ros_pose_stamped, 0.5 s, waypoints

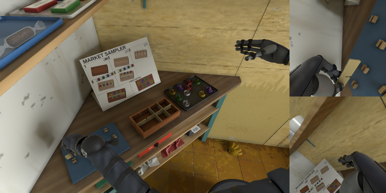R 490 18 368, 52 84 -19, 85 -53 0, 96, tips 15 -12 123, 21 106 124, 4 106 125, -13 107 122, -28 104 102. L 530 763 69, 2 56 -83, -99 -10 -9, 0, tips 15 -39 124, 24 -53 125, 6 -53 125, -9 -40 58, -21 -40 53. Camera 125 591 693, 65 -26 -71, -41 -91 -3
right_pose: {position: {x: 0.4897, y: 0.0185, z: 0.3677}, orientation: {x: -0.675, y: -0.375, z: -0.554, w: 0.311}}
right_gripper: {position: 0.0960}
right_thumb: {thumb_x: 0.0150, thumb_y: -0.0120, thumb_z: 0.1231}
right_index: {index_x: 0.0211, index_y: 0.1056, index_z: 0.1242}
right_middle: {middle_x: 0.0040, middle_y: 0.1063, middle_z: 0.1253}
right_ring: {ring_x: -0.0125, ring_y: 0.1067, ring_z: 0.1216}
right_little: {little_x: -0.0281, little_y: 0.1044, little_z: 0.1022}
left_pose: {position: {x: 0.5303, y: 0.7627, z: 0.0690}, orientation: {x: -0.719, y: 0.631, z: 0.183, w: 0.227}}
left_gripper: {position: 0.0000}
left_thumb: {thumb_x: 0.0147, thumb_y: -0.0392, thumb_z: 0.1239}
left_index: {index_x: 0.0237, index_y: -0.0528, index_z: 0.1255}
left_middle: {middle_x: 0.0059, middle_y: -0.0529, middle_z: 0.1253}
left_ring: {ring_x: -0.0095, ring_y: -0.0401, ring_z: 0.0582}
left_little: {little_x: -0.0210, little_y: -0.0397, little_z: 0.0527}

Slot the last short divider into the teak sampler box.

right_pose: {position: {x: 0.4898, y: 0.0180, z: 0.3675}, orientation: {x: -0.675, y: -0.375, z: -0.554, w: 0.311}}
left_pose: {position: {x: 0.5413, y: 0.7000, z: 0.1057}, orientation: {x: -0.612, y: 0.731, z: 0.150, w: 0.261}}
left_gripper: {position: 0.0004}
left_thumb: {thumb_x: 0.0158, thumb_y: -0.0499, thumb_z: 0.1202}
left_index: {index_x: 0.0225, index_y: -0.0473, index_z: 0.1225}
left_middle: {middle_x: 0.0053, middle_y: -0.0471, middle_z: 0.1224}
left_ring: {ring_x: -0.0102, ring_y: -0.0429, ring_z: 0.0560}
left_little: {little_x: -0.0214, little_y: -0.0415, little_z: 0.0510}
